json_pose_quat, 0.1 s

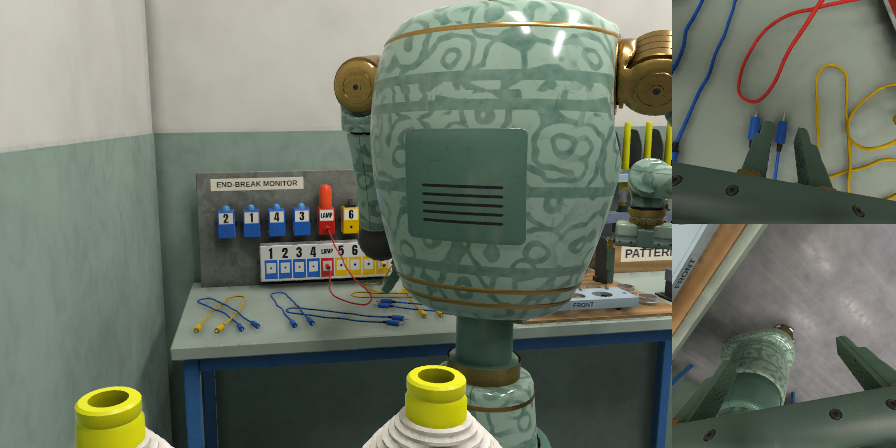R 363 -242 133, 0 0 -100, 0 -100 0, 110. L 389 336 48, -6 51 -86, 99 13 0, 25. Base. Camera -1039 -239 470, 88 45 -17, 45 -89 -1
{"right": {"position": [0.363, -0.242, 0.133], "rotation": [0.000, 1.000, 0.000, 0.000], "gripper": 0.110}, "left": {"position": [0.389, 0.336, 0.048], "rotation": [0.197, -0.635, -0.726, -0.176], "gripper": 0.025}, "base": [0.000, 0.000, 0.000]}

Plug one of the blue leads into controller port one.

{"left": {"position": [0.389, 0.336, 0.043], "rotation": [0.194, -0.637, -0.725, -0.174]}, "base": [0.000, 0.000, -0.001]}
